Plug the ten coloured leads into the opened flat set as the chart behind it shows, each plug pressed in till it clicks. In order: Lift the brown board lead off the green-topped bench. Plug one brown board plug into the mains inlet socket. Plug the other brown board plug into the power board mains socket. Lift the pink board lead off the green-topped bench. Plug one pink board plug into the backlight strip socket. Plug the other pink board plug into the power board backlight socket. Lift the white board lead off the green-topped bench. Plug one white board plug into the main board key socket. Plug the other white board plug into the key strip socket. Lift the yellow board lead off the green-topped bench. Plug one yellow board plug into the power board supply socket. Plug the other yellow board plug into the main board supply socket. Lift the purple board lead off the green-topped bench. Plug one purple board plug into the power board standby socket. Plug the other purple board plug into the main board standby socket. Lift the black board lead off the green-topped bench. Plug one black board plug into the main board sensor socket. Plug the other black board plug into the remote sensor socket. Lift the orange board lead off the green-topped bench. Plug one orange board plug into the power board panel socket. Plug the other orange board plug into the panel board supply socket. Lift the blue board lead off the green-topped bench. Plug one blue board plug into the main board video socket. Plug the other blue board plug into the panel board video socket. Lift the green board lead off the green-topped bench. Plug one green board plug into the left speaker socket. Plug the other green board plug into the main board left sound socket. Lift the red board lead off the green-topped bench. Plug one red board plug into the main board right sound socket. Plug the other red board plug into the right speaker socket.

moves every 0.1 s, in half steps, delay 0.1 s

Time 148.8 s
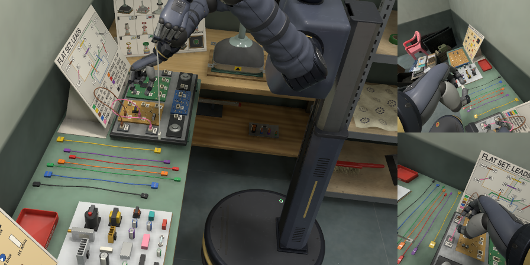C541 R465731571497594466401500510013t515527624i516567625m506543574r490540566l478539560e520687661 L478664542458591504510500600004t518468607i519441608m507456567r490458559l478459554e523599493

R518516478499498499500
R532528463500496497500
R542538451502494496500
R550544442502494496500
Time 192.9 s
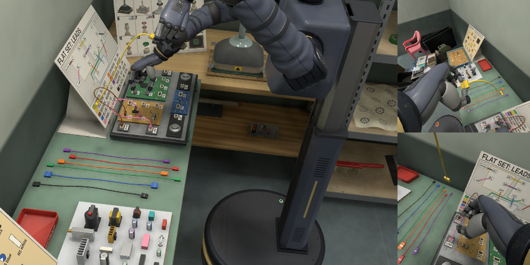C541 R465731571496594466400500510013t515527624i516566625m507544574r490540566l479539559e525699658 L478664542458590504510500600008t518468606i517435607m506455562r490458556l478458551e523599493

L500498500
hold
hold
hold
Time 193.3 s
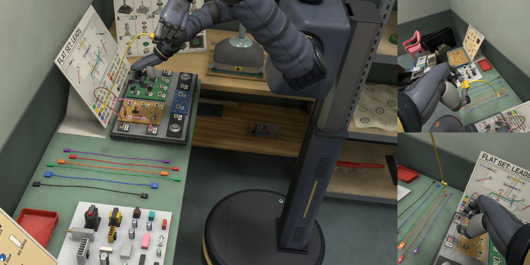C541 R465731571496594466400500510013t515527624i516566625m507544574r490540566l479539559e525699658 L478664542458591504510500600008t518468606i517435607m506455562r490458556l478458551e523599493

hold
hold
hold
hold
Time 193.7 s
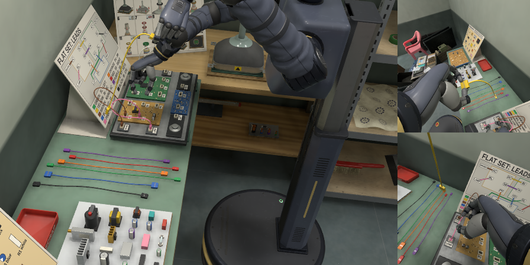C541 R465731571496594466400500510013t515527624i516566625m507544574r490540566l479539559e525699658 L478664542458591504510500600008t518468606i517435607m506455562r490458556l478458551e523599493

hold
hold
hold
hold
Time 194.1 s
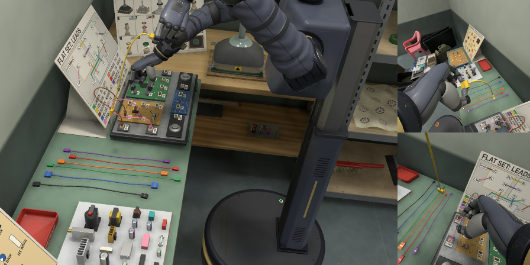C541 R465731571496594466400500510013t515527624i516566625m507544574r490540566l479539559e525699658 L478664542458591504510500600008t518468606i517435607m506455562r490458556l478458551e523599493

hold
hold
hold
hold
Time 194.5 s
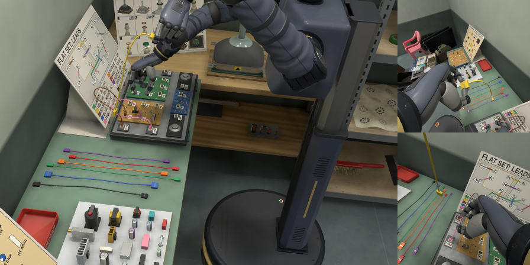C541 R465731571496594466400500510013t515527624i516566625m507544574r490540566l479539559e525699658 L478664542458591504510500600008t518468606i517435607m506455562r490458556l478458551e523599493

hold
hold
hold
hold
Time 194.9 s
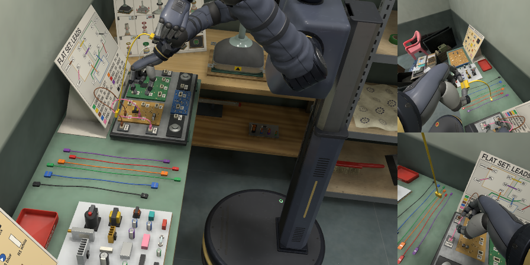C541 R465731571496594466400500510013t515527624i516566625m507544574r490540566l479539559e525699658 L478664542458591504510500600008t518468606i517435607m506455562r490458556l478458551e523599493

hold
hold
hold
hold
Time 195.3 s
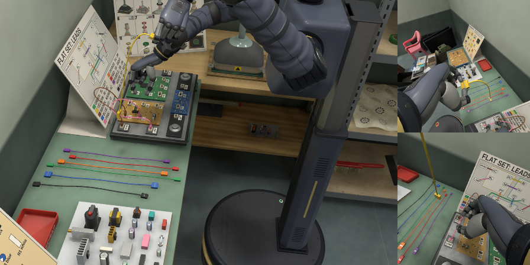C541 R465731571496594466400500510013t515527624i516566625m507544574r490540566l479539559e525699658 L478664542458591504510500600008t518468606i517435607m506455562r490458556l478458551e523599493

hold
hold
hold
hold
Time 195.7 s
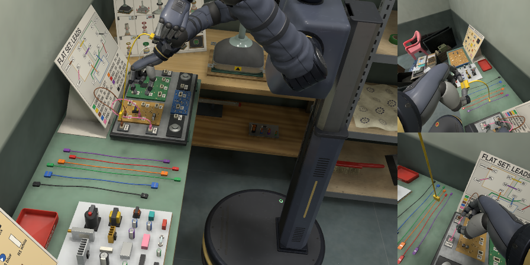C541 R465731571496594466400500510013t515527624i516566625m507544574r490540566l479539559e525699658 L478664542458591504510500600008t518468606i517435607m506455562r490458556l478458551e523599493

hold
hold
hold
hold
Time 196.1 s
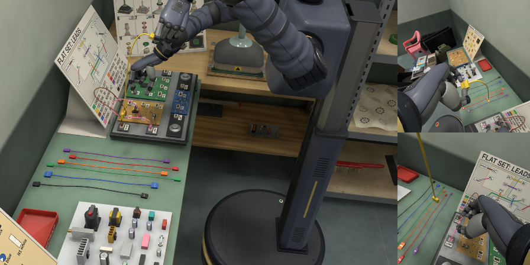C541 R465731571496594466400500510013t515527624i516566625m507544574r490540566l479539559e525699658 L478664542458591504510500600008t518468606i517435607m506455562r490458556l478458551e523599493

hold
hold
hold
hold
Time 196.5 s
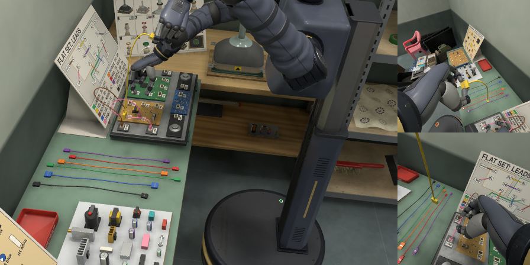C541 R465731571496594466400500510013t515527624i516566625m507544574r490540566l479539559e525699658 L478664542458591504510500600008t518468606i517435607m506455562r490458556l478458551e523599493

hold
hold
hold
hold
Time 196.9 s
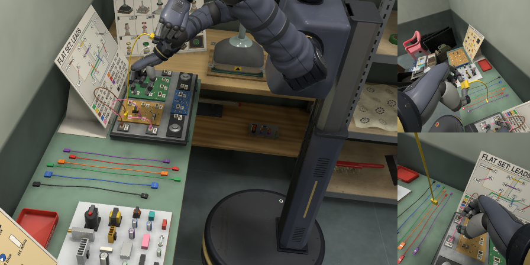C541 R465731571496594466400500510013t515527624i516566625m507544574r490540566l479539559e525699658 L478664542458591504510500600008t518468606i517435607m506455562r490458556l478458551e523599493

hold
hold
hold
hold
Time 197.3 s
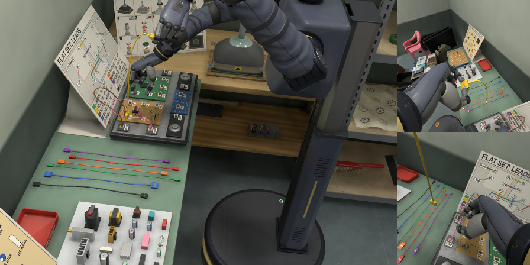C541 R465731571496594466400500510013t515527624i516566625m507544574r490540566l479539559e525699658 L478664542458591504510500600008t518468606i517435607m506455562r490458556l478458551e523599493

hold
hold
hold
hold
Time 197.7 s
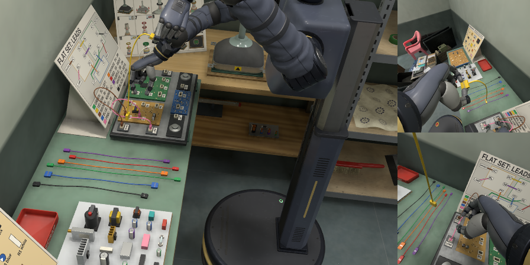C541 R465731571496594466400500510013t515527624i516566625m507544574r490540566l479539559e525699658 L478664542458591504510500600008t518468606i517435607m506455562r490458556l478458551e523599493

hold
hold
hold
hold
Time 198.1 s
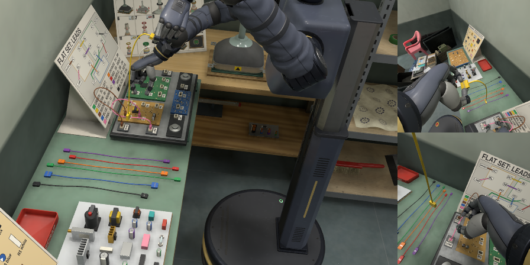C541 R465731571496594466400500510013t515527624i516566625m507544574r490540566l479539559e525699658 L478664542458591504510500600008t518468606i517435607m506455562r490458556l478458551e523599493

hold
hold
R496502487501504499500
R492506473503508500500
R484510452501512501500
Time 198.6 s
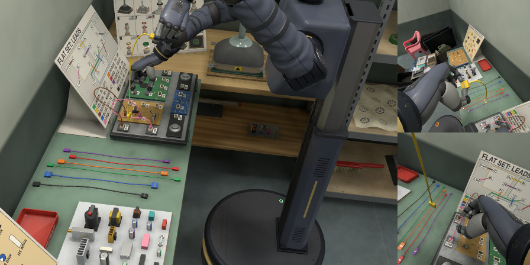C541 R464732569496594466401500512013t515527624i516566625m507544574r490540566l479539559e524700655 L478664542458590504510500600008t518468606i517435607m506455562r490458556l478458551e523599493

R479512435503516503500
R476514422504516502500
R476512419504514502500
R482508432e481496425
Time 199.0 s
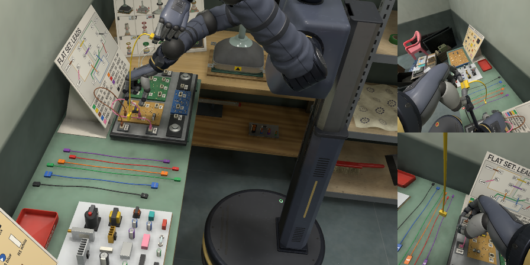C541 R459734555492595469402499522013t515527624i516566625m507544574r490540566l479539559e518702636 L478664542458591504509500600008t518468606i517435607m506455562r490458556l478458551e523599493

R488502454501504501500e487492453
R493498474
R498500489
hold
